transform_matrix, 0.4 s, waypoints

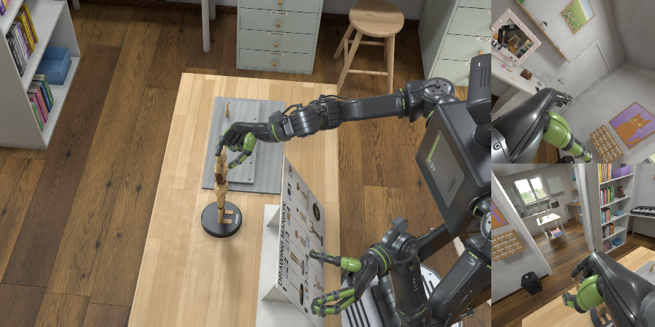R 675 -90 422, 67 39 -63, 51 -86 1, 20, tips 15 22 124, 15 71 125, 7 44 74, -10 40 66, -21 39 59. L 555 306 485, 98 -22 2, -22 -97 -9, 96, tips 15 12 123, 21 -106 124, 4 -106 125, -13 -107 122, -28 -104 102. Base. Camera 839 824 1599, -14 -60 -79, -98 20 3
right matrix: 0.540 0.510 0.669 0.675 0.334 -0.860 0.386 -0.090 0.772 0.015 -0.635 0.422; gripper: 0.020; thumb: 0.015 0.022 0.124; index: 0.015 0.071 0.125; middle: 0.007 0.044 0.074; ring: -0.010 0.040 0.066; little: -0.021 0.039 0.059
left matrix: -0.041 -0.218 0.975 0.555 -0.085 -0.972 -0.221 0.306 0.996 -0.092 0.022 0.485; gripper: 0.096; thumb: 0.015 0.012 0.123; index: 0.021 -0.106 0.124; middle: 0.004 -0.106 0.125; ring: -0.013 -0.107 0.122; little: -0.028 -0.104 0.102
base: 0.000 0.000 0.000

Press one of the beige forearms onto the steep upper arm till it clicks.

right matrix: 0.539 0.510 0.670 0.675 0.335 -0.860 0.385 -0.091 0.773 0.017 -0.634 0.422; index: 0.015 0.071 0.126; middle: 0.006 0.044 0.074; ring: -0.010 0.041 0.066
left matrix: -0.040 -0.218 0.975 0.555 -0.085 -0.972 -0.221 0.306 0.996 -0.092 0.020 0.485
